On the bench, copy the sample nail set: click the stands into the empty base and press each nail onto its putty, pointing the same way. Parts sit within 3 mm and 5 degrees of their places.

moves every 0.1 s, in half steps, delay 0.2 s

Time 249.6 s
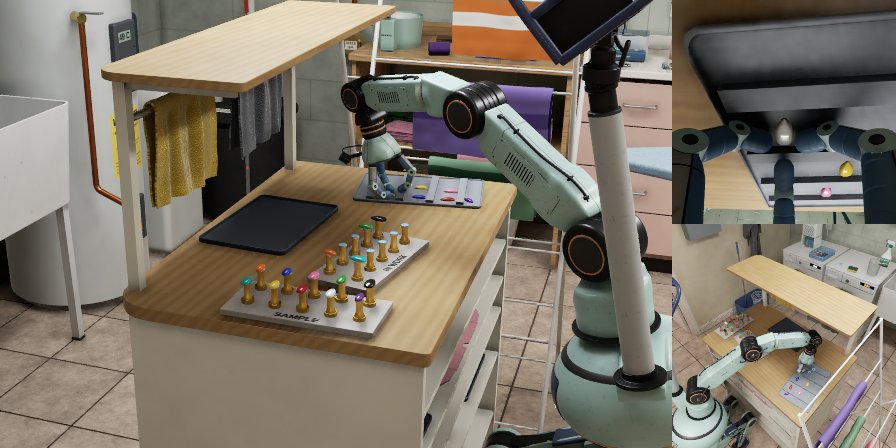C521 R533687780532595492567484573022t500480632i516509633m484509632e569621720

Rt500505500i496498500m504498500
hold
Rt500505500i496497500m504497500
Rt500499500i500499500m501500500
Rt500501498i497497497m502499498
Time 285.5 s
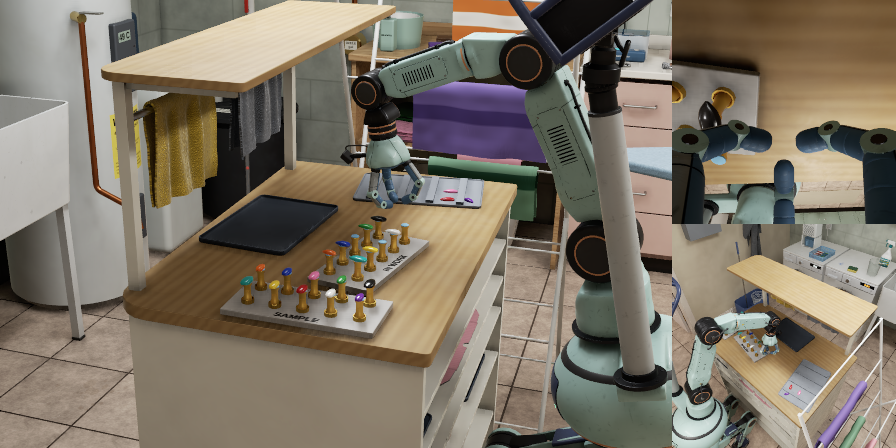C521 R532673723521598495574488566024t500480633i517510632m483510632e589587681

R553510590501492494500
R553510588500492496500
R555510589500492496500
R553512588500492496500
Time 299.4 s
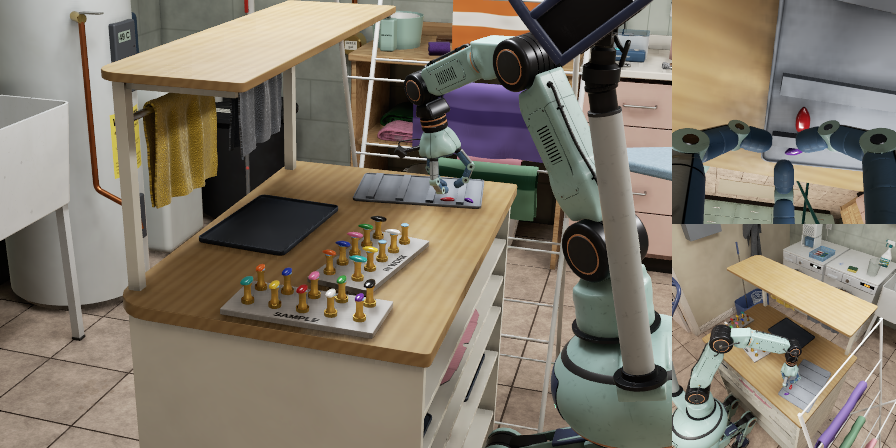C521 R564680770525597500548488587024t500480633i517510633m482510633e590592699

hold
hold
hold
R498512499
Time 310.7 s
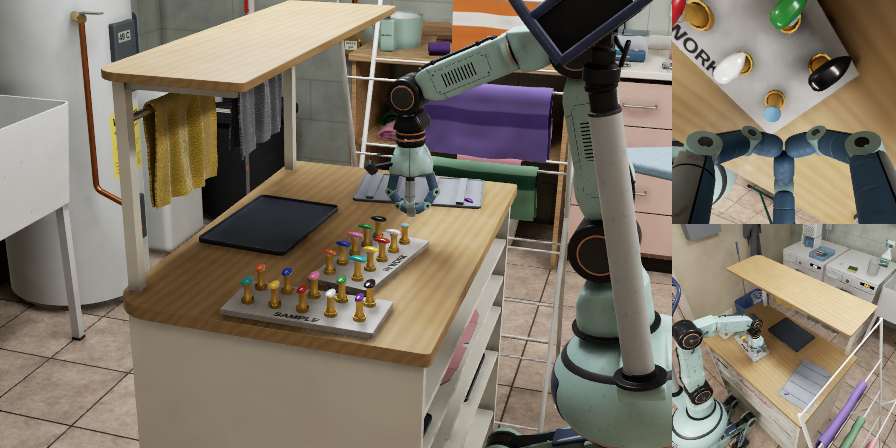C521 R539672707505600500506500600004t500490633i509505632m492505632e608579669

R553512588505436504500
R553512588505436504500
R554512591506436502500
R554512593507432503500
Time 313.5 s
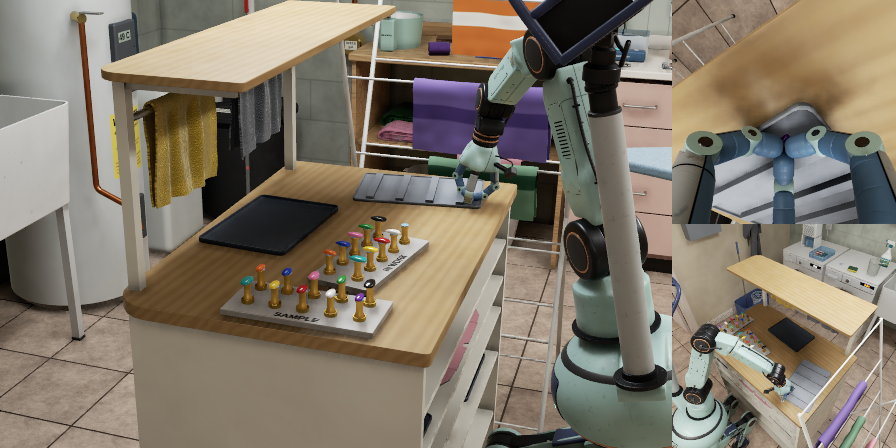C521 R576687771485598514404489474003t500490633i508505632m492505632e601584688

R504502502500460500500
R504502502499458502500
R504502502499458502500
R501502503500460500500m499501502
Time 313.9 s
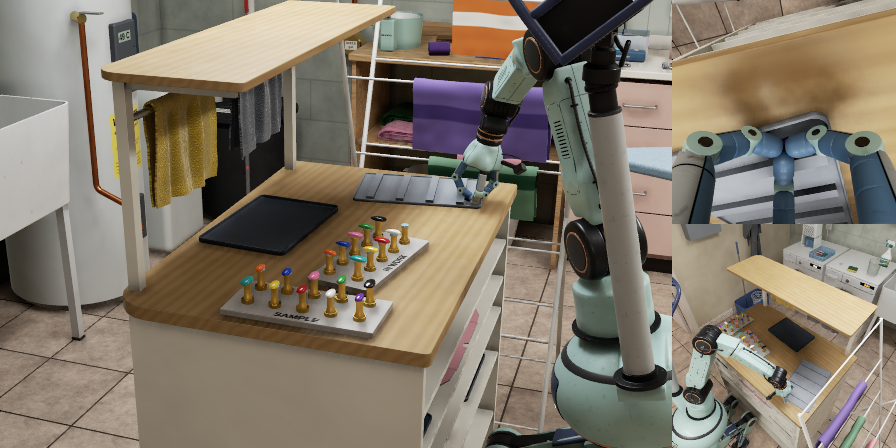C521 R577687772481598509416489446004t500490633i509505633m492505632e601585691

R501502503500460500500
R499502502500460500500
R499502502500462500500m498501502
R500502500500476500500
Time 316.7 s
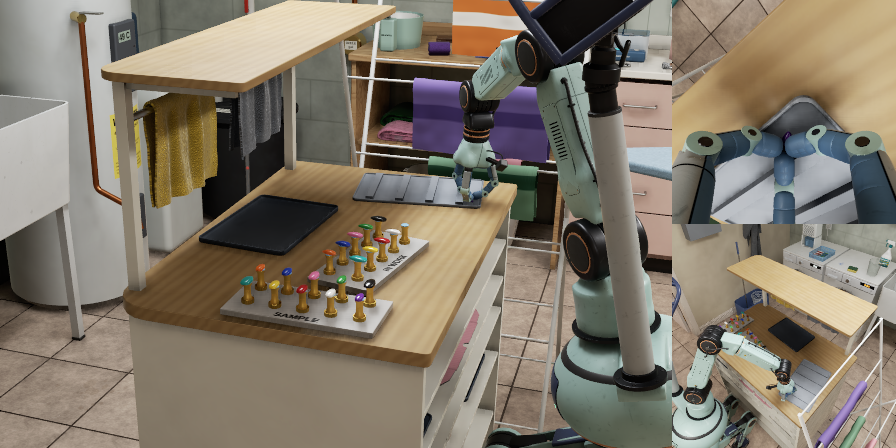C521 R577687773498600508400499490004t500490633i509505632m491505632e599586693

R506502501500460500500
R504502500500460500500m500500501
R504502500500460500500
R504502502500460500500
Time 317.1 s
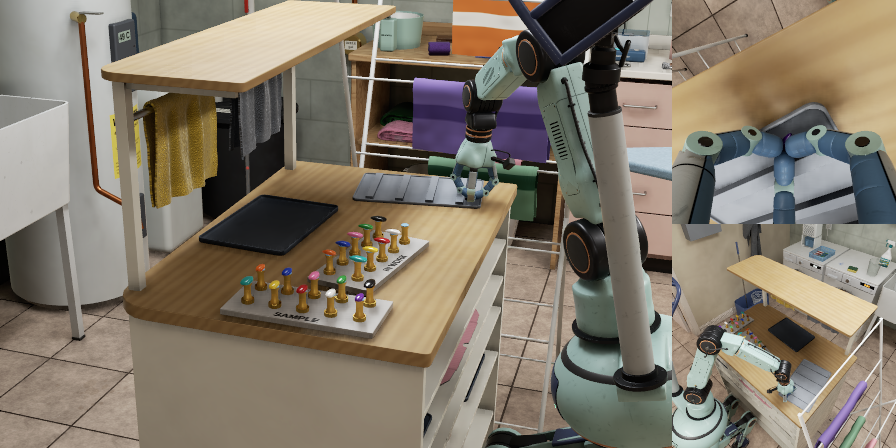C521 R578687773497600508405499470004t500490633i509505632m491505632e599586693

R502502501500460500500
R502502501500460500500
R502502501498460499500m499500502
R499502502498460499500m498500502
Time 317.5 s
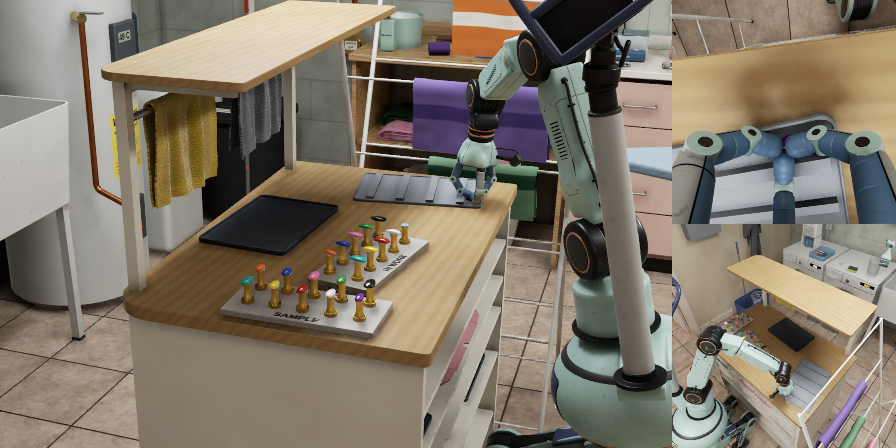C521 R578687773494600506420499440004t500490633i509505633m492505632e599586694

R499502502500460500500
R499502502500464500500m498501502
R499502502500478500500m498502502
R499500502
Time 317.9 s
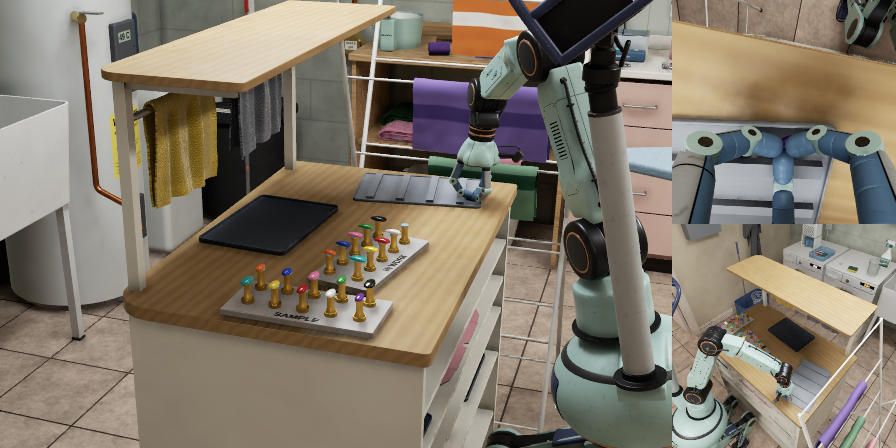C521 R578687773493600504442499419003t500490633i509505633m492504632e599587695

R500494500m497502502
R500488500500500500500
R500478500m499501501
R500472500m501500499
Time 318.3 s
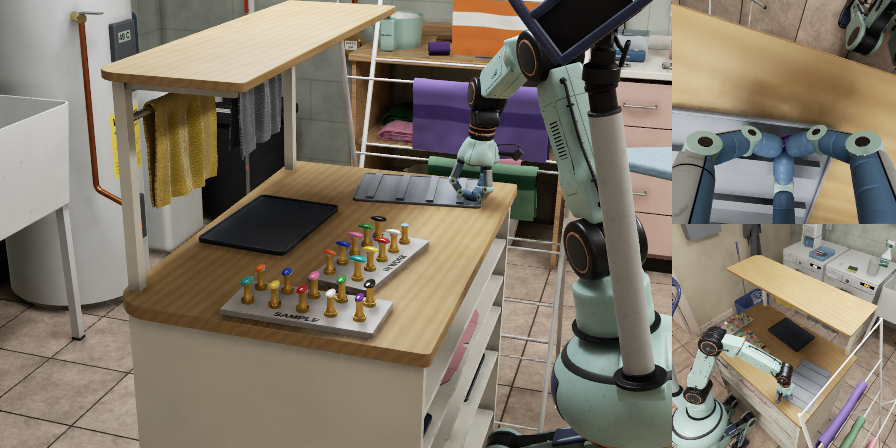C521 R578686773493600503447499415005t500490633i509505633m490505633e599587695

R500480500
hold
hold
hold
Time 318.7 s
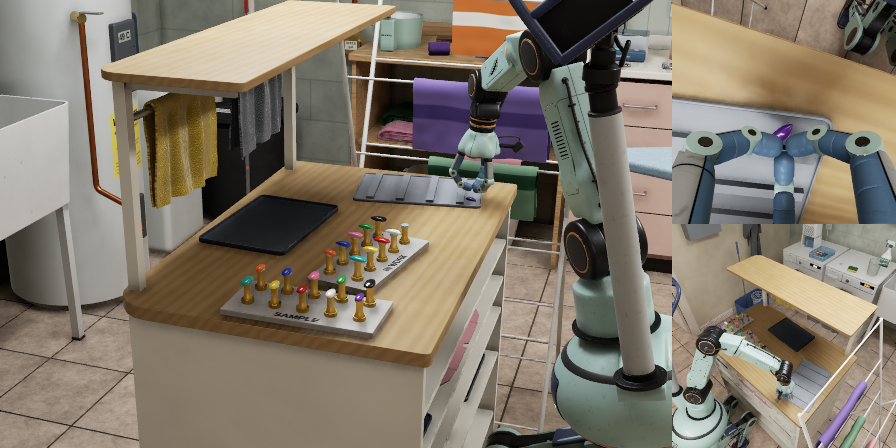C521 R578682773493600503447499415005t500490633i509505633m490506633e600586693

R497500503502512505500t500491500i508505500m493504500
R494498504502526510500
R494498504503530512500
R494498504503530512500
R494500504501530513500
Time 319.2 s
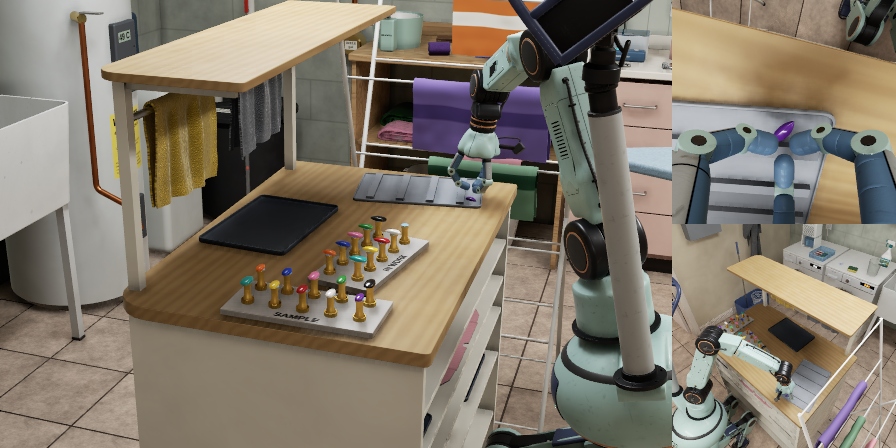C521 R577682774490599505439498420016t500484633i514508633m486508633e600585693

R494500504501530513500
R494500504501530513500
R495498502499528513500
R497498501499516508500
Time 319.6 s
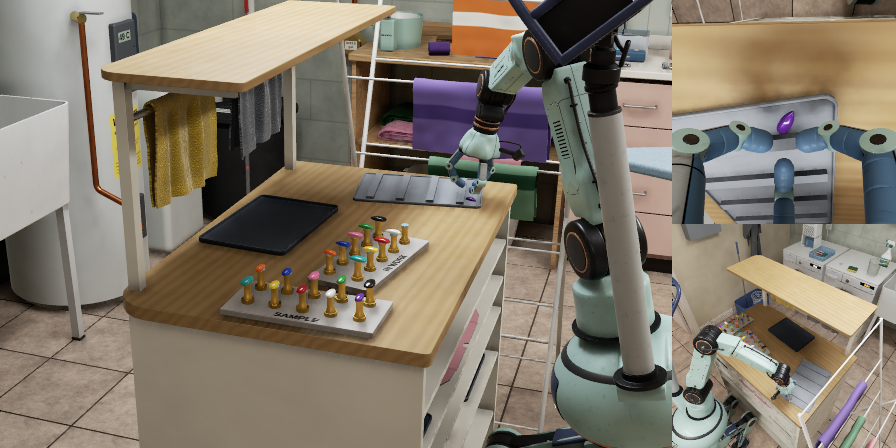C521 R576682775482598510423492437022t500481633i517510633m484510633e601585691

hold
hold
R502512501500506500500
R502522501500510500500
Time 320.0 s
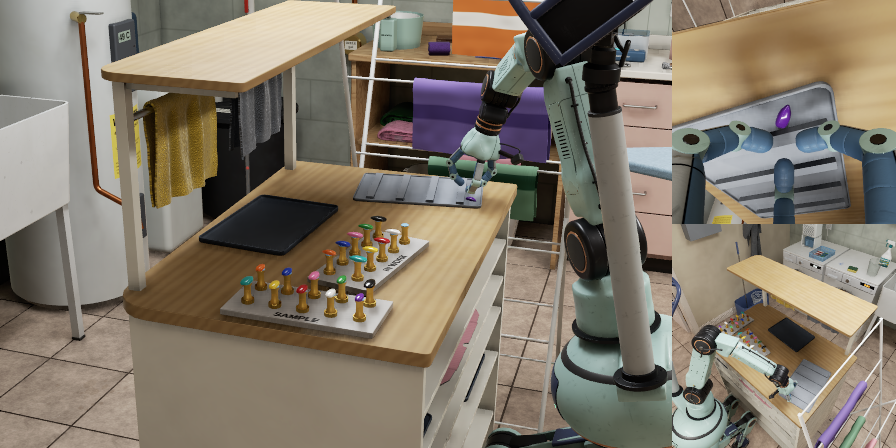C521 R575681775477597512416487447023t500481633i517510633m484510633e602584690

R501524498500510500500
R501520498500508500500
R500516500500504500500
R500512500501502498500
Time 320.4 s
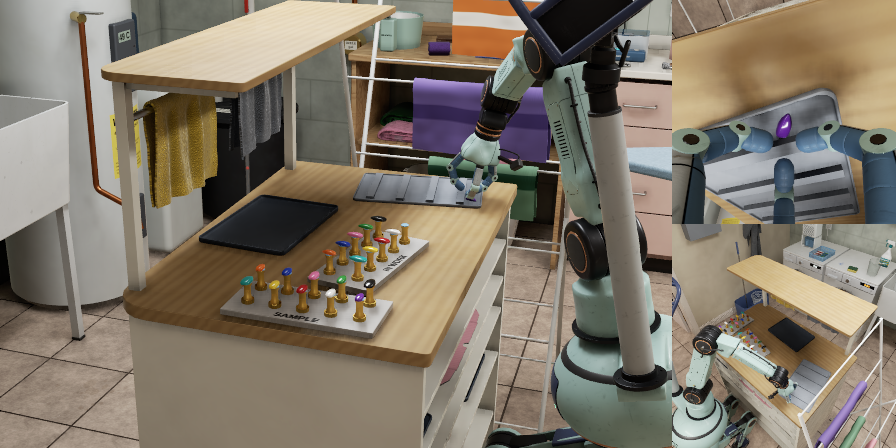C521 R575685775478597513413486452023t500481633i517510633m484510633e601585691

R500508500
R500504500500500500500
hold
hold
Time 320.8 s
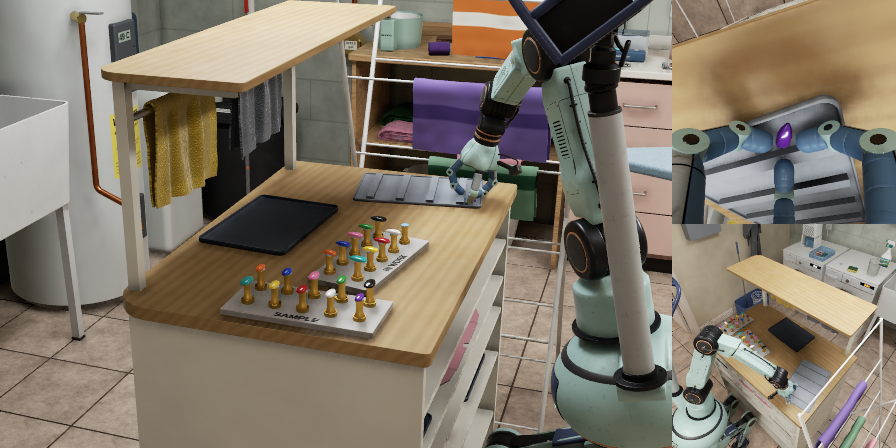C521 R575687775479597514412487454023t500481633i517510633m484510632e601585692

Rt500506500i495497500m504497500
hold
hold
Rt500504500i496497500m504498501
Rt500499500i499499499m504498501
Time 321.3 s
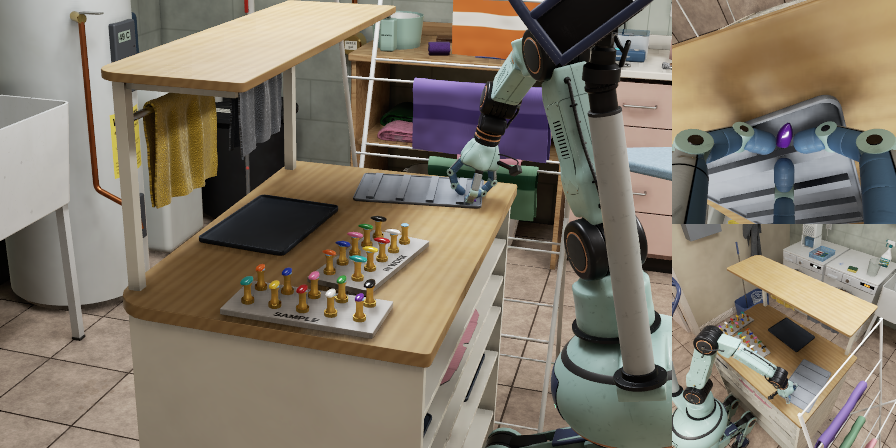C521 R575687775478597514412487454019t500484633i515509633m485509632e601585692

Rt500501499i497498498m501500500
Rt500502498i495496496m502499499
Ri496497497m500500499
Rt500504498i496496497m501499500
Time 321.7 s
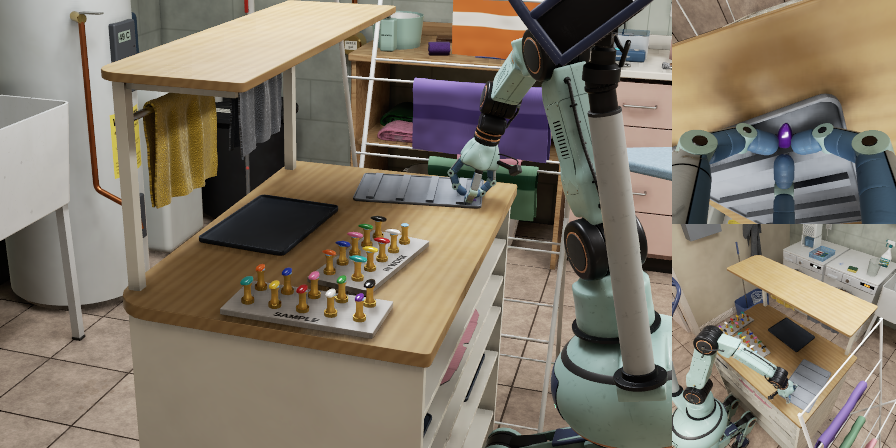C521 R575687775478597514412487454013t500485633i513508633m489507632e601585692

Ri497495497
Rt500503498
Ri497494497
R501500498
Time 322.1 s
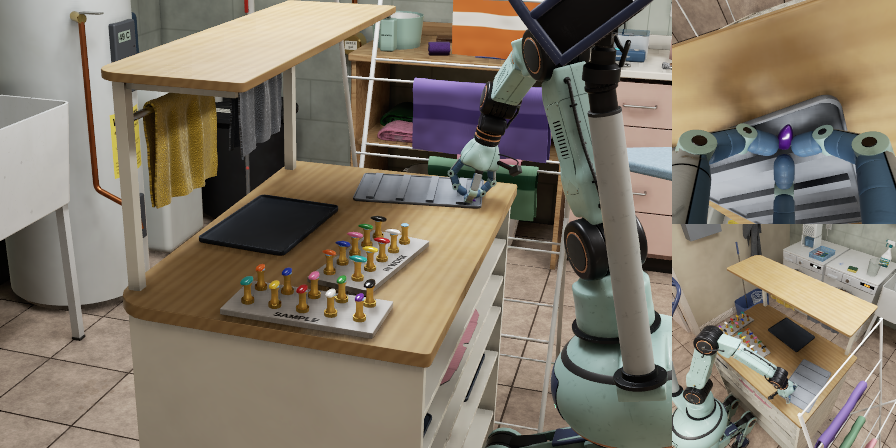C521 R575687775478597514412487454012t500486633i512509633m489507631e601585692

R501496498
R500490500
R499482502t500503499i498495498
R496476494500504500500
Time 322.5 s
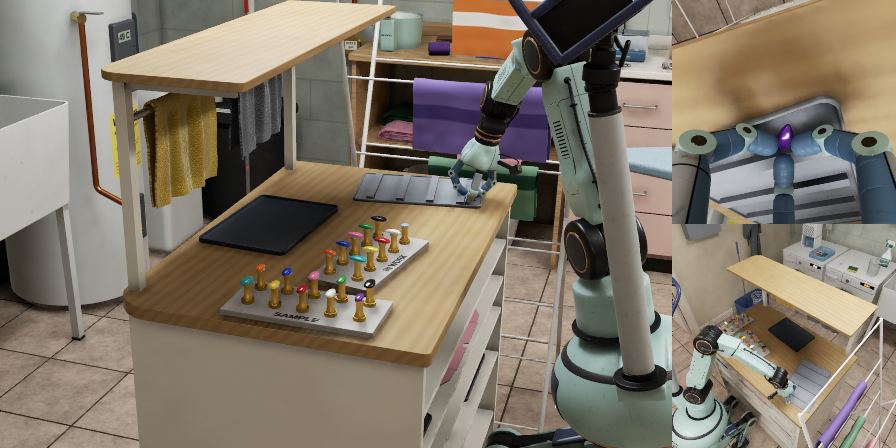C521 R575687775478597514412487454011t500486633i512509633m489506631e601585691

R489472480497512501500
R481472468492526499500t500503498
R479476463486546498500
R478482460484560497500
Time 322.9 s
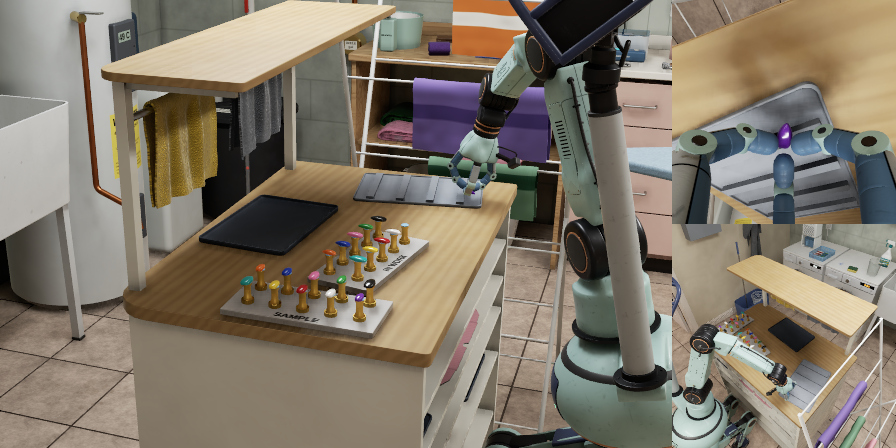C521 R574682773479597514410486458012t500486633i512508633m489506631e602584688

R475482457484564497500
R471482451486566496500
R469482445487566494500m501500499
R466484442487566494500i497495497
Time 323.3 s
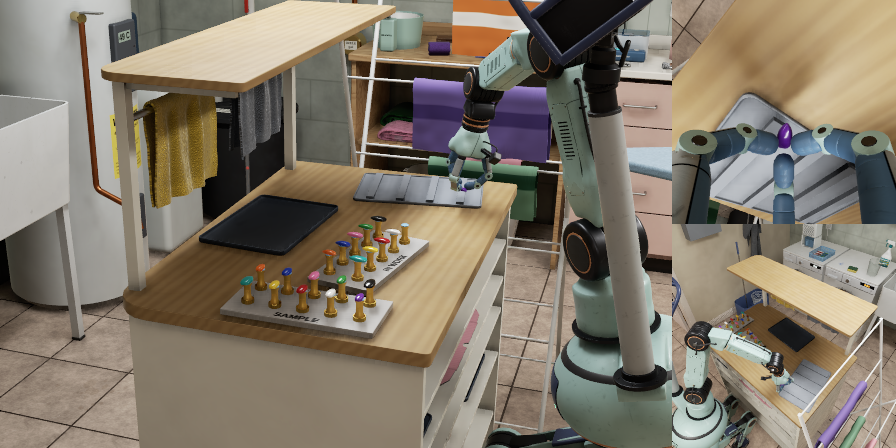C521 R569677763487599510401486505012t500486633i512508634m489506631e602582681

R464484441489566495500t500504497
R464486437491566496500
R465486435492566494500
R463486434492566492500
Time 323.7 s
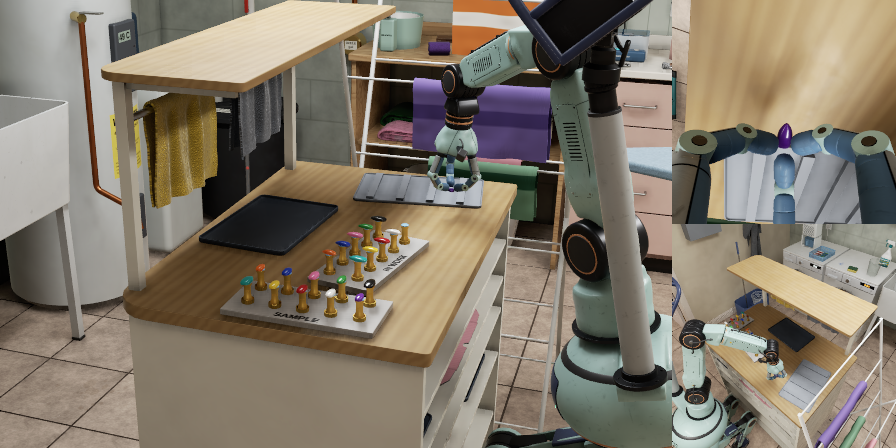C521 R562673749495600507416492553011t500486633i512508634m490506630e603581675

R461488433495568491500
R462490431497568492500
R463490434497568492500
R462490436498568490500
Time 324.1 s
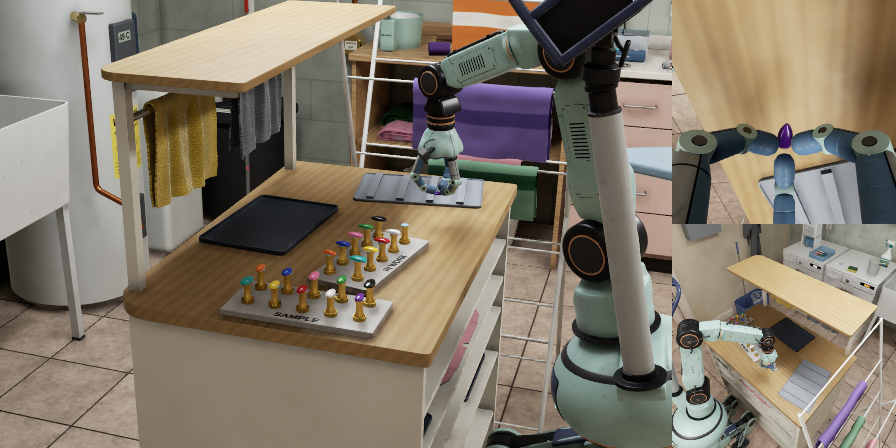C521 R555671736503600504446498584011t500486633i513509634m490506630e605580671

R463492438500566489500
R465496439502566490500
R466496442502566490500
R469498445503566488500
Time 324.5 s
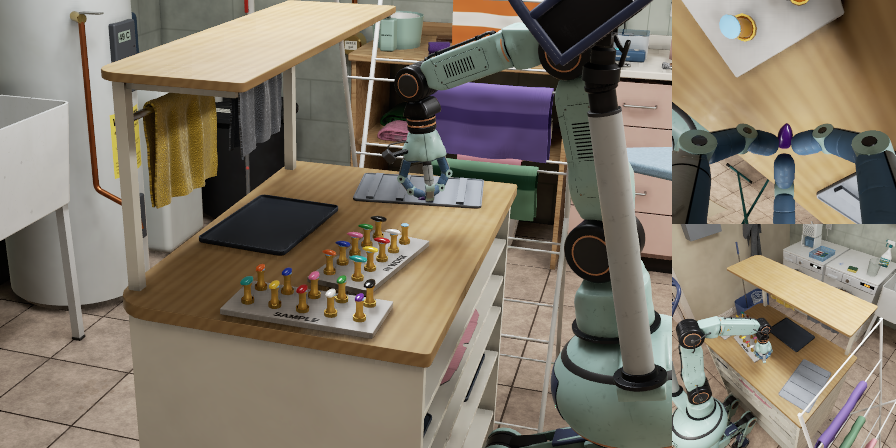C521 R546669720512599500500500600011t500486633i513509634m490506630e605580671

R471498451506566487500
R474500454508564486500
R478502460508562486500
R480504465507550490500
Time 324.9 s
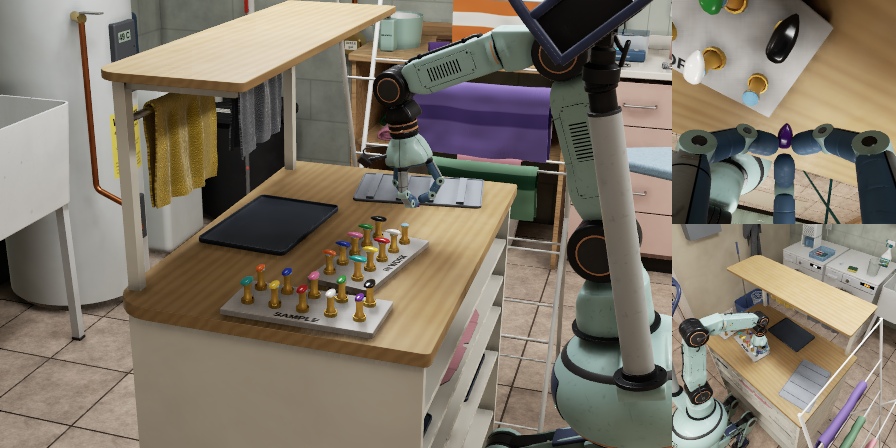C521 R540668708520598495548494587011t500486633i513509634m490506630e601581673

R483508469502526494500
R490508478t500503499
R495504491t500502499i497495497m499500501
hold
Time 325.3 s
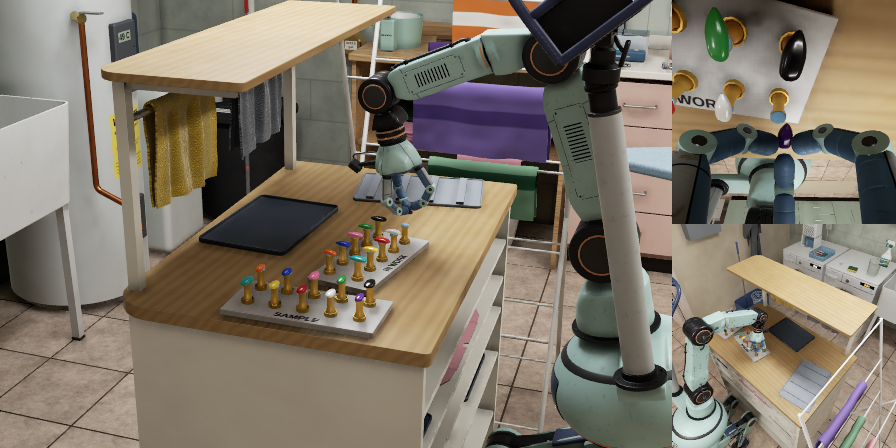C521 R536669700525596493570487570011t500486633i513509634m490506630e597582674

hold
R501510498500508500500t500503498
R502520496500514500500
R501522498500514500500
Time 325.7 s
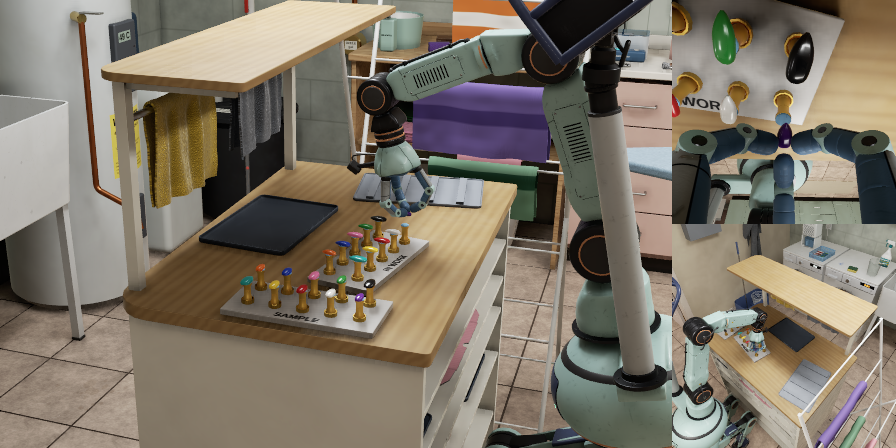C521 R536670700525597492571487569012t500486633i513508634m489506631e596582674

R499518497500512500500
R501512498
R500510500
R500508500
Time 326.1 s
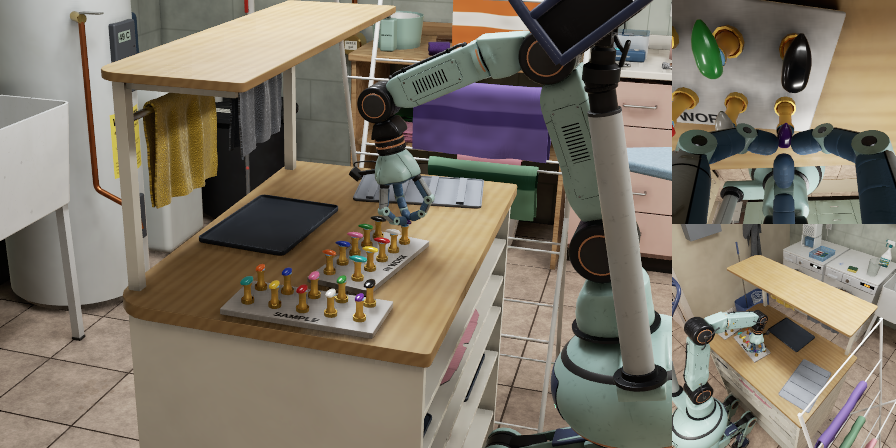C521 R536674699524596490577487562012t500486633i513508634m489506631e595583675

R500506500
R500506500
hold
hold
